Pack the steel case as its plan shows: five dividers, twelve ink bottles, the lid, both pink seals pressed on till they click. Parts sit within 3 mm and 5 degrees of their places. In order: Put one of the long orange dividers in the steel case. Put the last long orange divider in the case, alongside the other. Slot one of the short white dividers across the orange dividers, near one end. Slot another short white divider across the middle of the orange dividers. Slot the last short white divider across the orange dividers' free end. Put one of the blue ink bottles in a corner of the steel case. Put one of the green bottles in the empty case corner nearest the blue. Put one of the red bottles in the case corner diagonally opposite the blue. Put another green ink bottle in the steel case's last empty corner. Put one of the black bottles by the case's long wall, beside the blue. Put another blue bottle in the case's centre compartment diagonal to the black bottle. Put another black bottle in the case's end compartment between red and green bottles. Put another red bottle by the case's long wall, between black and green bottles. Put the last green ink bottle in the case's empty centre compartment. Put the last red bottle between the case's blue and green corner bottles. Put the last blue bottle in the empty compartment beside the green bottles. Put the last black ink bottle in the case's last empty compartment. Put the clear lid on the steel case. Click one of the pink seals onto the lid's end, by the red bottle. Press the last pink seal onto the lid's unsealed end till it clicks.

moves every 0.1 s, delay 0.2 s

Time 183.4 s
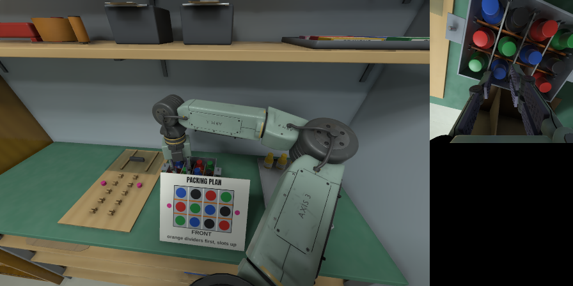C536 R472603344500600500598500521034e555549311

R552493496
R555496496
R554499496
R553500496
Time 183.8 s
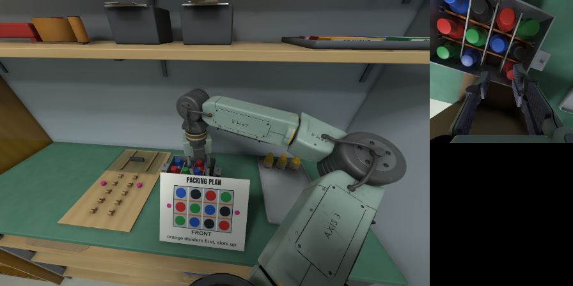C536 R493599342499600500598500521038e571551297

R555500496
R553500496
R554500496e517498458
R555500496e514496458
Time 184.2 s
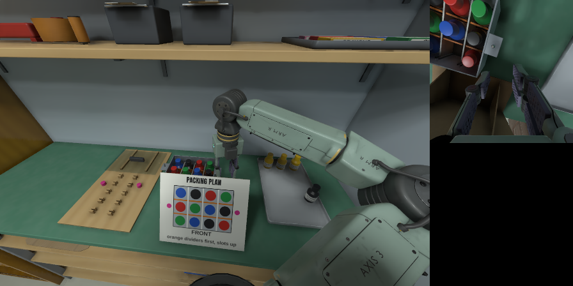C536 R513599341499600500598501521038e580555285

R553500496e512502464
R554501496e511506467
R554501496e506495466
R553500496e504494468
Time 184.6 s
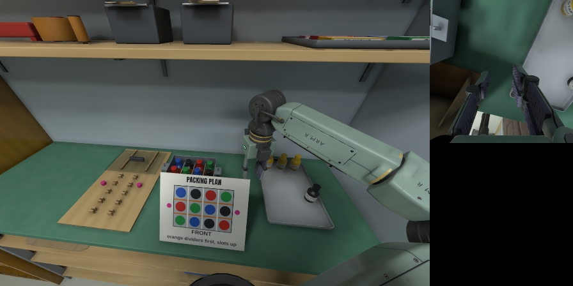C536 R536599339499600500598501521038e586556268

R555500496e504500473
R553501496
R554501497
R554501496e500498484
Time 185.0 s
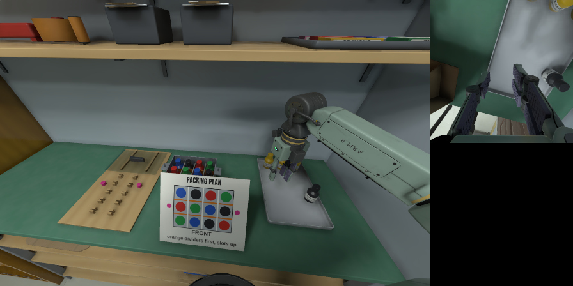C536 R562599337499600500598501521038e589557253

R553502496e498491484
R550502496e499495489
R543503497
R530504498
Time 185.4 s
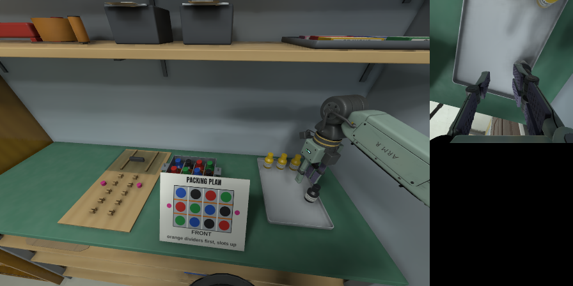C536 R584600335499600500598501521038e589556247

R515503499
R504500500
hold
hold
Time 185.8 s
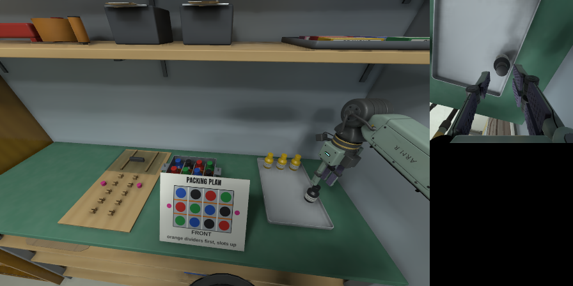C536 R593601334500600500598500521038e590557246

hold
hold
R500509501
R500517501
R500519500
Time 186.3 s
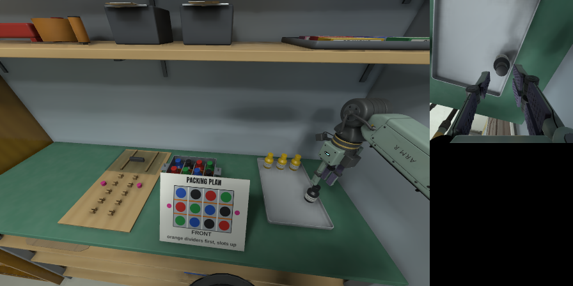C536 R593601334500600500598500521038e590558246

R500515499
R500511500
R500510500
R500506500
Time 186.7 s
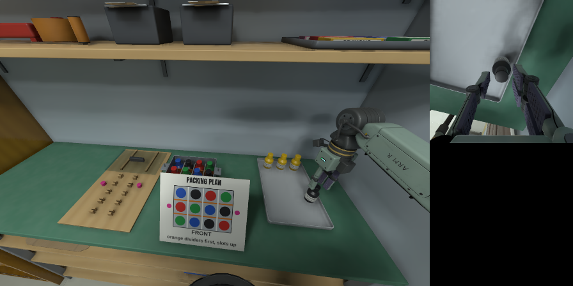C536 R593608334500600500598500521038e590560245

hold
R500500500
R500500500500500500480
hold
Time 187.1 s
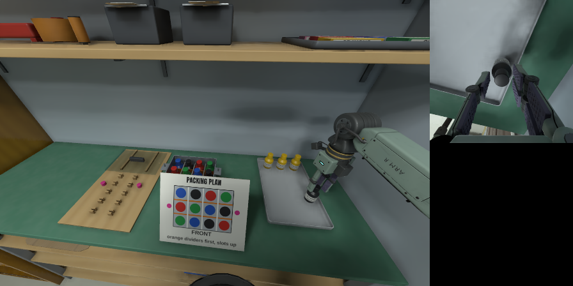C536 R593610335500600500598500521038e591562245

hold
hold
hold
hold
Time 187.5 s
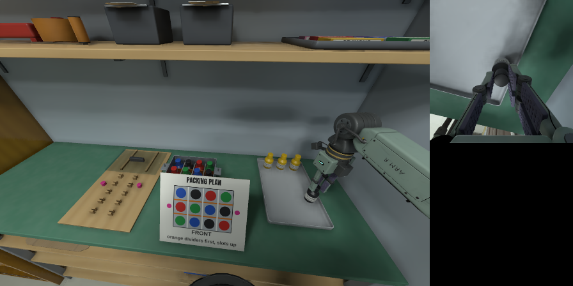C536 R593610335500600500598500521023e591562245

R500501500500500500494
hold
hold
hold
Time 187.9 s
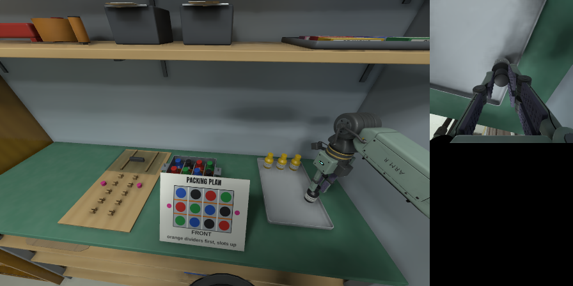C536 R593610335500600500598500521023e591562245

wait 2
R499487500
R497473500
R487464501
R476463502
R463468503
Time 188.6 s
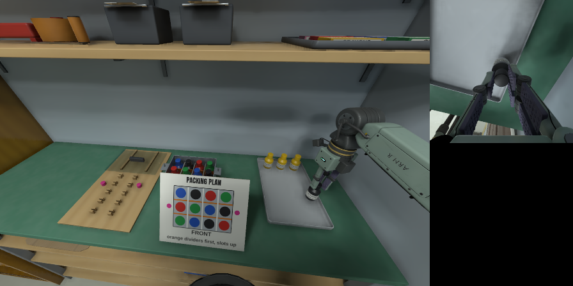C536 R591603335500600500598500521022e590557246

R454474503
R447481504
R446486504
R445491504
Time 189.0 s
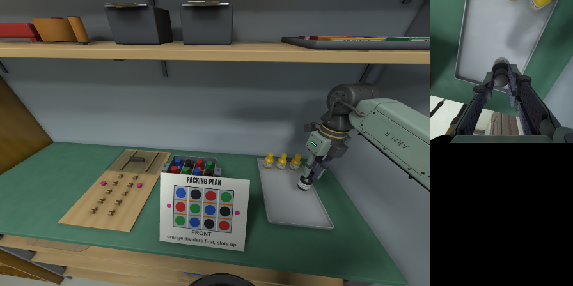C536 R578591336500600500598500521022e588551248

R445493504
R445496504
R443497504
R444499504e495502531
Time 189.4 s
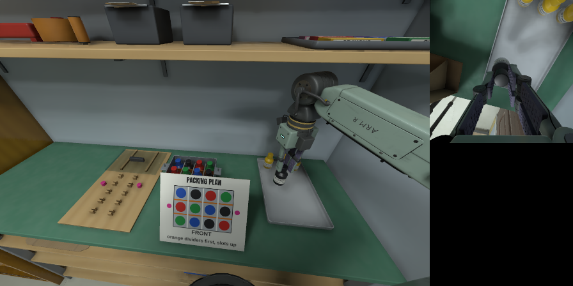C536 R555587337501600500598499521022e585545254

R443500504e493503535
R444501504e489499535
R445500504e488502539
R444499504e484501541
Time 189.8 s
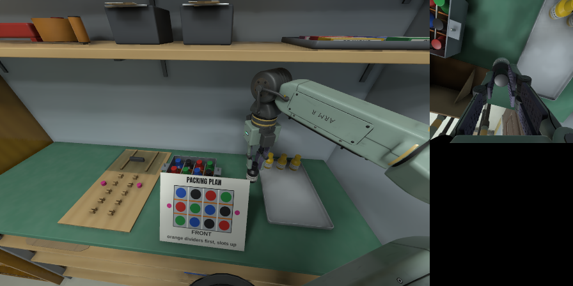C536 R530586339500600500598500521022e581542267

R445500504e481502543
R444501504e478504544
R446501504e474499540
R452501504e474498535
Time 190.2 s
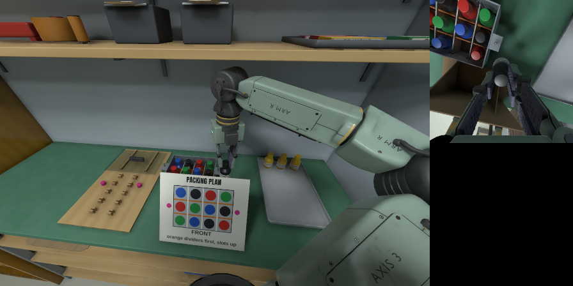C536 R507586341500600500598500521022e574542284

R461499503e478506532
R472500502e484508524
R482501501e489504514
R492500501
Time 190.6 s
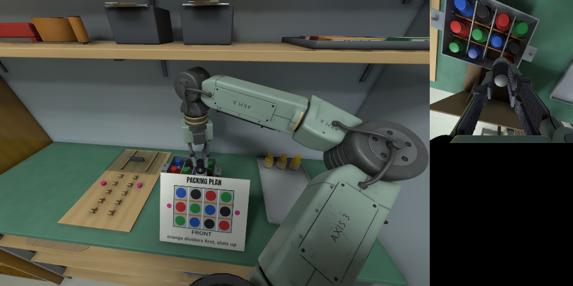C536 R487586342500600500598500521022e564543300

R497500500
hold
hold
hold
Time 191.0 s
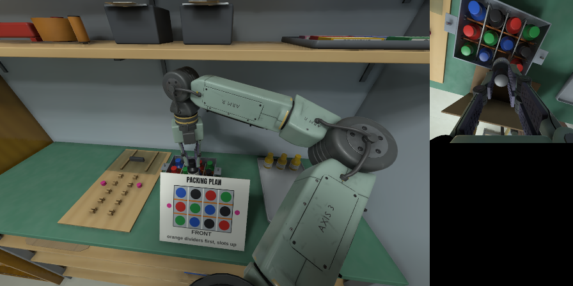C536 R481587342500600500598500521022e561544303

R501503500
R501508500
R500516500
R500522500
R499525500
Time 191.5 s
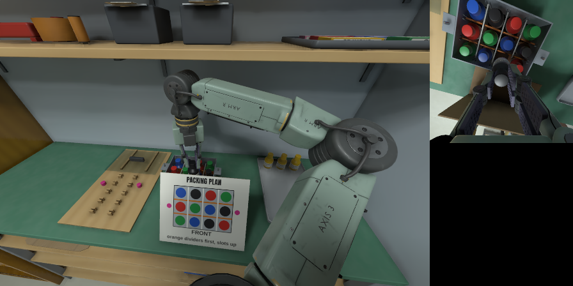C536 R482589343500600500598500521022e561544303

R500526500
R500527500
R500526500
R500520500
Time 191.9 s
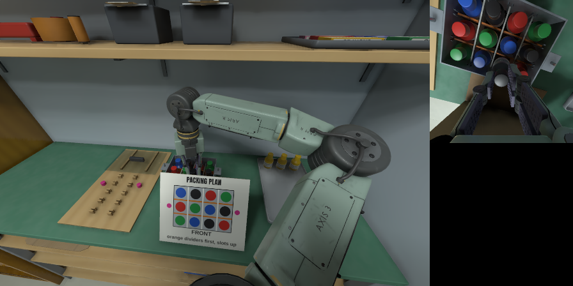C536 R482600343500600500598500521022e563548304

R500514500
R500511500
R500509500
R500505500
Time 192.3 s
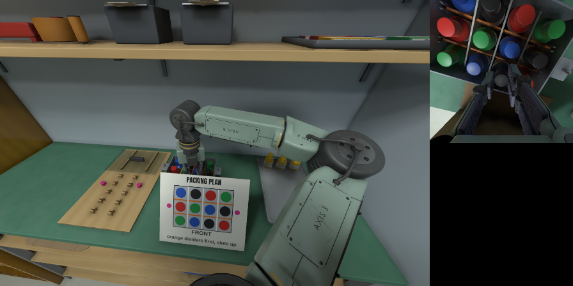C536 R482608343500600500598500521022e564552305

hold
hold
R500501500500500500510
R500501500500500500505
hold
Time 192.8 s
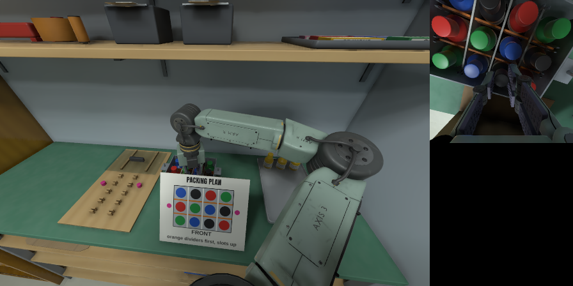C536 R482610343500600500598500521022e564553306

hold
hold
hold
R500489500
R501479501500500500503
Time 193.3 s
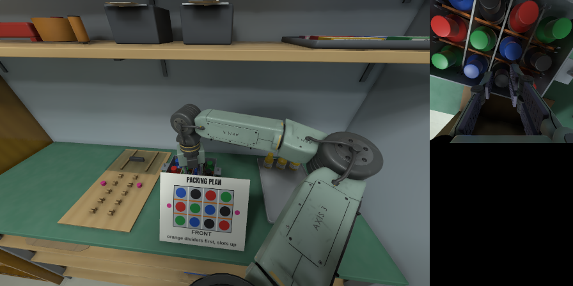C536 R482610343500600500598500521028e564553306

R503479508
R507485517
R513490532
R518493545
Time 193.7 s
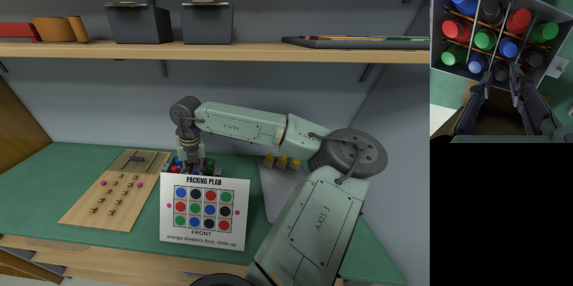C536 R483603345500600500598500521031e563550305

R520496553
R521498553
R517499543
R513499533
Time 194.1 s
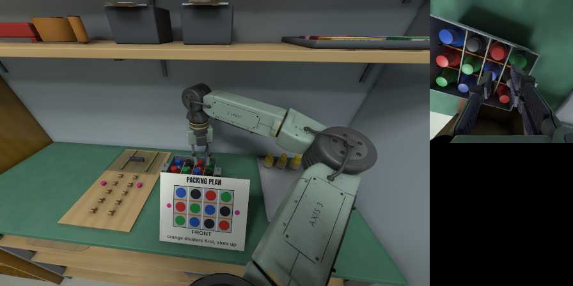C536 R489600361500600499598501521031e561552308

R507500517
hold
hold
R500500500
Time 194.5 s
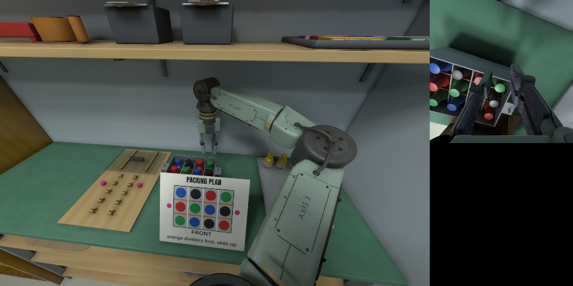C536 R495600375500600499598501521031e557553312

hold
B499502500
B498506500
B496511500
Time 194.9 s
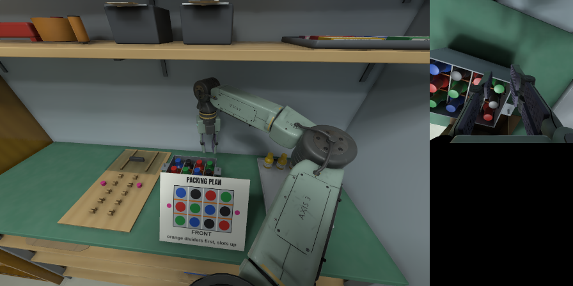C536 R495600375500600500598500521031e557553311

B495515500
B493519500
B492523500
B490527500
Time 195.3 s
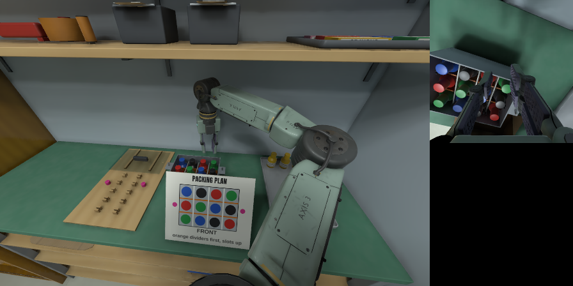C536 R495600375500600500598500521031e558553312

B489530500
B488534500
B487537500
B486538501
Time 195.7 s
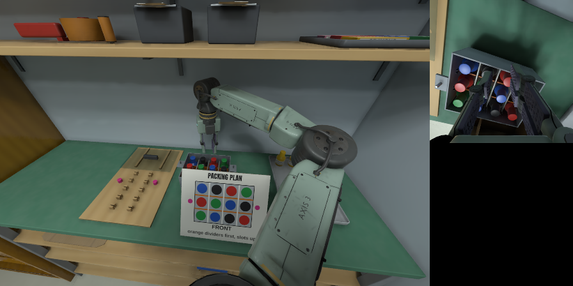C536 R495600375500600500598500521031e559553312

B485541501
B485543500
B485544500
B484545500
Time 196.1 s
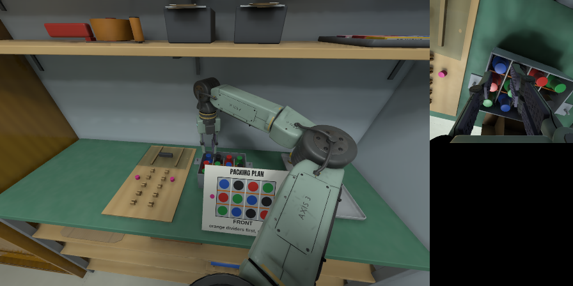C536 R495600375500600500598500521031e560553312

B484545500
R500500500 B484546500
B484545500
B484544500
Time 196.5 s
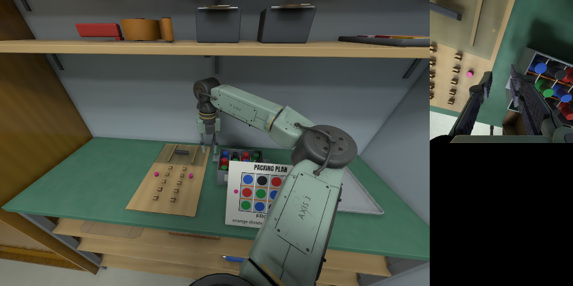C536 R495600375500600500598500521031e560553312

B485542500
B485541501
B486538501
B487536500
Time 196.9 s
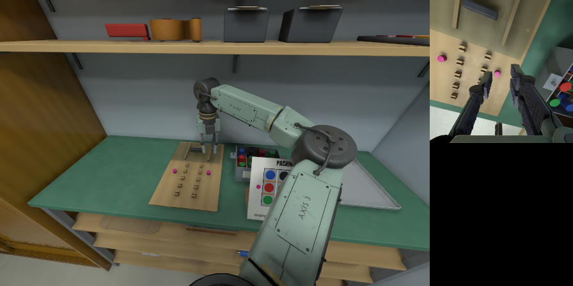C536 R495600375500600500598500521031e560553312

B488533500
B490529500
B491525500
B492522500
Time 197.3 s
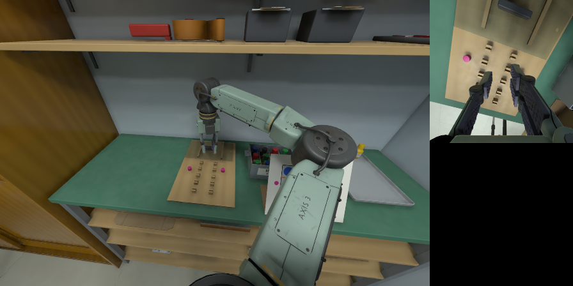C536 R495600375500600500598500521031e558553312

B493519500
B495515500
B497510500
B498505500
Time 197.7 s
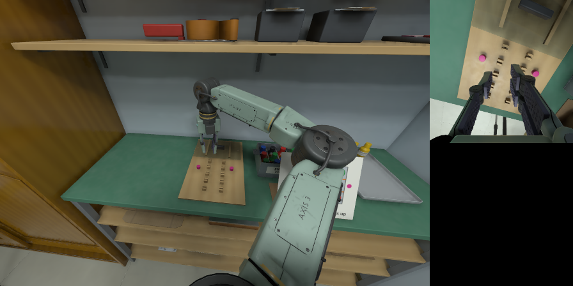C536 R495600375500600500598500521031e558553312

hold
hold
hold
hold
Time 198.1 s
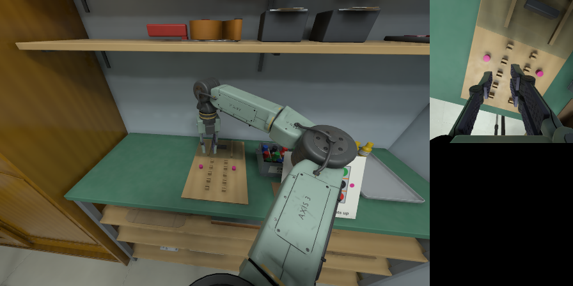C536 R495600375500600500598500521031e557553312

hold
R501501503500496500500
R503502508500492500500
R504502512500487500500
R505501515500483500500
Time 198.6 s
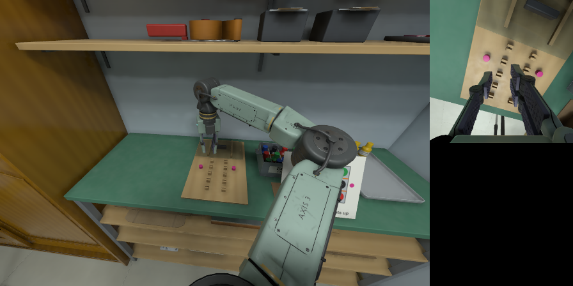C536 R495600376500600500597500523031e557553312

R506500516500482500500
R506501517500481500500
R506501517500481500500
R505501517501481500500
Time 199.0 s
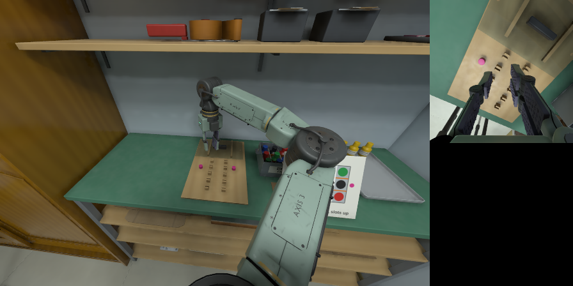C536 R497600381500600500590500544031e555555314

R506500517501482500500
R506500517501482500500
R506500517500481500500
R506500516500481500500
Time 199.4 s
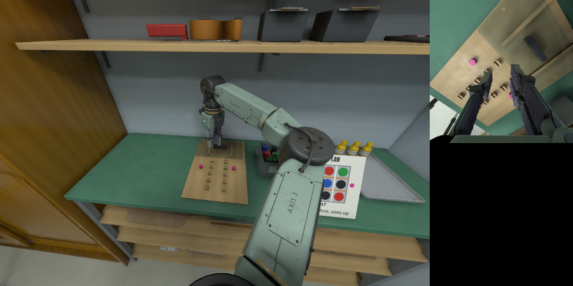C536 R499601388500600500574501567031e552557317

R505500517501481500500
R506500517501481500500
R506500517500481499500
R506500517500482499500
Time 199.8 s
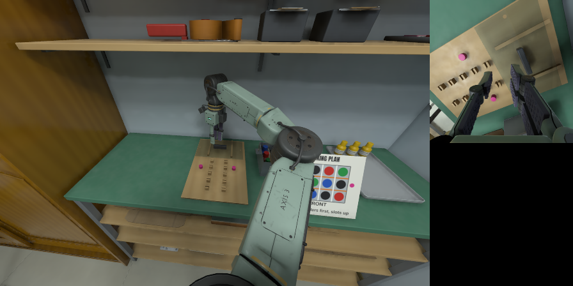C536 R502601396499600500553501585031e548559320

R505500517501482500500
R506500516501482500500
R504500513501485500500
R503500509500489500500
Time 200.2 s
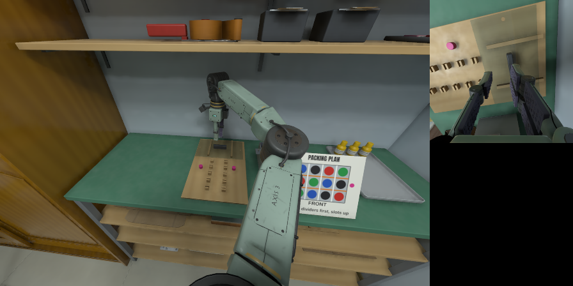C536 R505601404500600500525500597031e541560324

R502500505
hold
hold
hold
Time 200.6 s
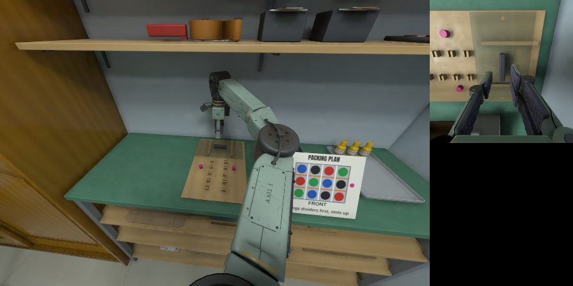C536 R506601407500600499512501599031e539560326

R501508500
R502517500
R503524500500499500500
R504526501
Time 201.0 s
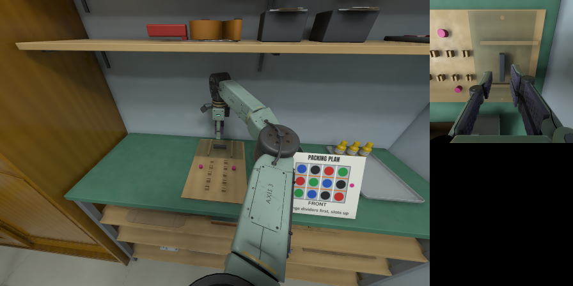C536 R506603407500600500512500599031e539560326

R504524500
R502519500
R501511500
R501506500
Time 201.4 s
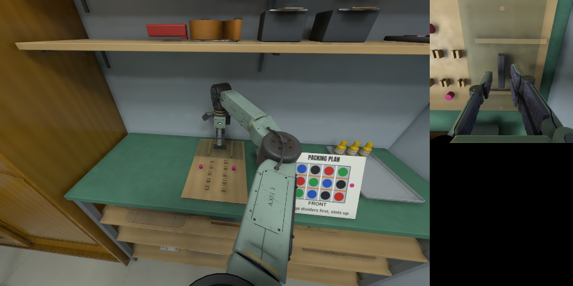C536 R508613407500600500511500599031e542565325

R501506500
R500510500
R500511500
R500510500
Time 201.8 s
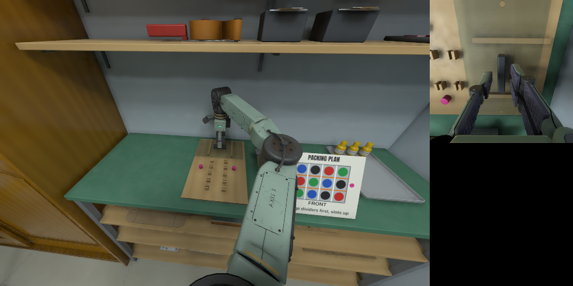C536 R508616407500600500511500599031e543567325

R500506500
hold
hold
R500500500500500500470
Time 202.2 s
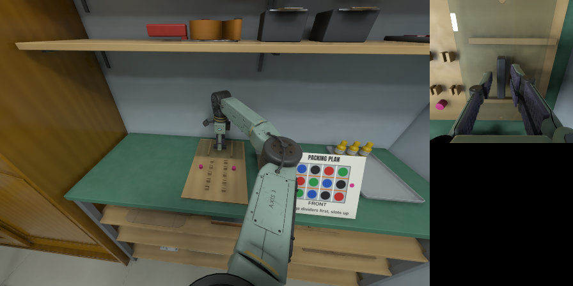C536 R508620407500600500511500599031e544569325

hold
hold
hold
hold
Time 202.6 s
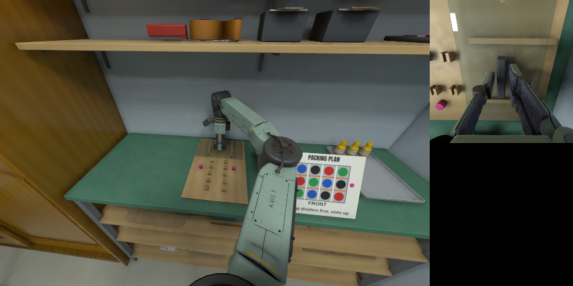C536 R508620407500600500511500599015e544569325

hold
hold
hold
hold
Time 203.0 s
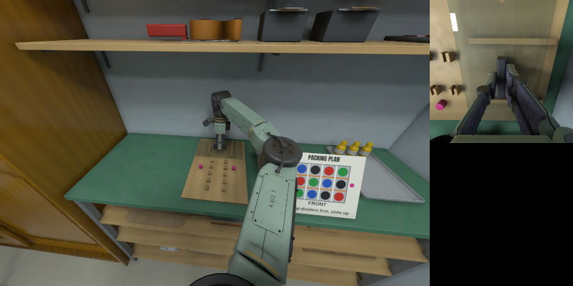C536 R508620407500600500511500599014e544569325

hold
R500487500
R501472499
R504456498
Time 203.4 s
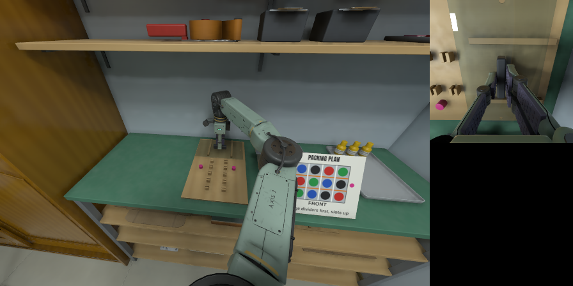C536 R508620407500600500511500599014e544569325

R509450496
R516455493
R524467490
R533480487
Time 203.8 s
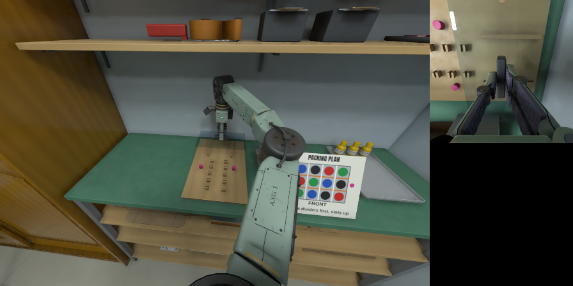C536 R510602406500600500511500599014e543562324

R539490484
R545497481
R548499479
R550500478
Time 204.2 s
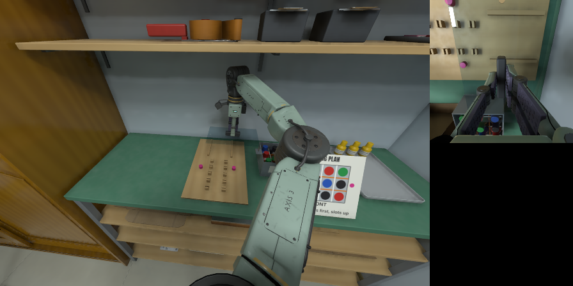C536 R525595400500600500511500599014e550557318

R551499479
R551499479
R549499479
R550500479e521495471
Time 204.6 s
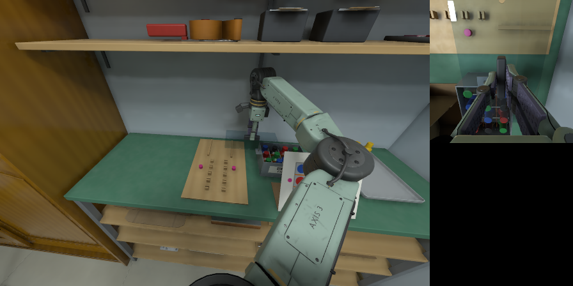C536 R546595391500600500511500599014e564557307

R549500479e518493473
R541499482
R534500486
R523502491
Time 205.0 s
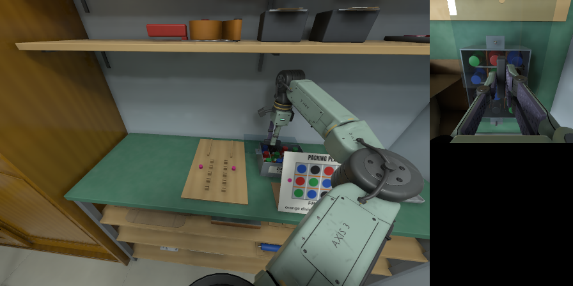C536 R566595382500600500511500599014e573556296

R513503494
R506502497
hold
hold
